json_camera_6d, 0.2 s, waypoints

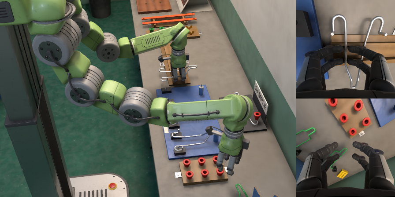R 271 220 1359, 4 76 65, 49 -58 65, 36, tips 18 -26 147, 18 26 147, -18 26 147, -18 -26 147. L 138 -99 1897, 4 70 71, -11 -71 70, 10, tips 18 13 131, 18 -13 131, -18 -13 131, -18 13 131. Base. Camera 1179, -4 -76 -65
{"right": {"position": [0.271, 0.220, 1.359], "rotation": [-0.873, -0.288, 0.394, 0.486, -0.583, 0.651], "gripper": 0.036, "thumb": [0.018, -0.026, 0.147], "index": [0.018, 0.026, 0.147], "middle": [-0.018, 0.026, 0.147], "ring": [-0.018, -0.026, 0.147]}, "left": {"position": [0.138, -0.099, 1.897], "rotation": [-0.994, 0.101, -0.047, -0.105, -0.706, 0.701], "gripper": 0.010, "thumb": [0.018, 0.013, 0.131], "index": [0.018, -0.013, 0.131], "middle": [-0.018, -0.013, 0.131], "ring": [-0.018, 0.013, 0.131]}, "base": [0.000, 0.000, 0.000]}

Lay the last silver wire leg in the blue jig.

{"right": {"position": [0.271, 0.220, 1.359], "rotation": [-0.873, -0.288, 0.395, 0.486, -0.583, 0.651], "gripper": 0.037, "thumb": [0.018, -0.026, 0.147], "index": [0.018, 0.026, 0.147], "middle": [-0.018, 0.026, 0.147], "ring": [-0.018, -0.026, 0.147]}, "left": {"position": [0.137, -0.098, 1.898], "rotation": [-0.994, 0.101, -0.046, -0.105, -0.706, 0.701], "gripper": 0.003, "thumb": [0.018, 0.009, 0.131], "index": [0.018, -0.008, 0.131], "middle": [-0.018, -0.008, 0.131], "ring": [-0.018, 0.008, 0.131]}, "base": [0.000, 0.000, 0.000]}
